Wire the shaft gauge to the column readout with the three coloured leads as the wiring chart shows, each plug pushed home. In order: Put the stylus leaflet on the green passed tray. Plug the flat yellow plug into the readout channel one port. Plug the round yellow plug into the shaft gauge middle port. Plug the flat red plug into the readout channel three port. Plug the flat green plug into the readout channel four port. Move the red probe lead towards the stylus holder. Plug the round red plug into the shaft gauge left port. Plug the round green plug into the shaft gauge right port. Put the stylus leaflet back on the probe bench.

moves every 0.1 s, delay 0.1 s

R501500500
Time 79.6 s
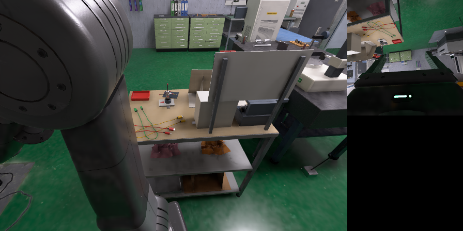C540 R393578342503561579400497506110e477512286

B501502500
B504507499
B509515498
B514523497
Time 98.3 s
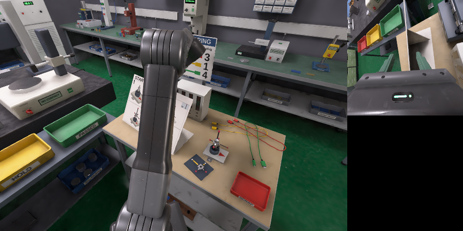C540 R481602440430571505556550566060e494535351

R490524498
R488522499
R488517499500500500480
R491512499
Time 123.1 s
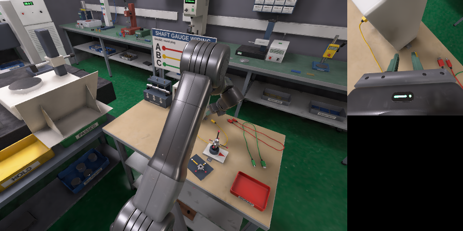C540 R554650436476581553591500541034e518540349

R521521505502489501500
R515515502502492500500
R510510500501494500500
R505505499
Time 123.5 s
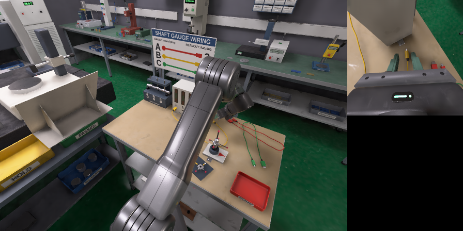C540 R562659438467580551584500555034e529553355

hold
hold
hold
hold
R498503502
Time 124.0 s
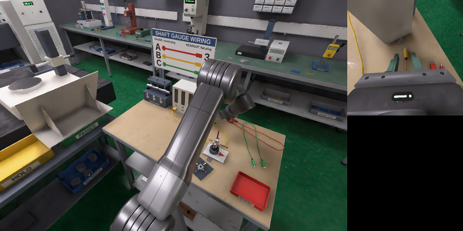C540 R563660438466580550583500556034e531555356

R496508504500499500500
R495513505
R496515505500499500500
R497513504
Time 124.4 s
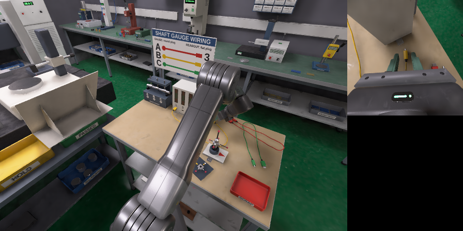C540 R562664440466580550582500557034e531557358

R497512502
R498508501
R498505500
R499502499
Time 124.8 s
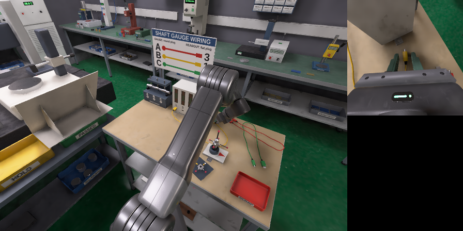C540 R561669441465580549582500557034e531561361

hold
hold
R499499499501500500466
hold
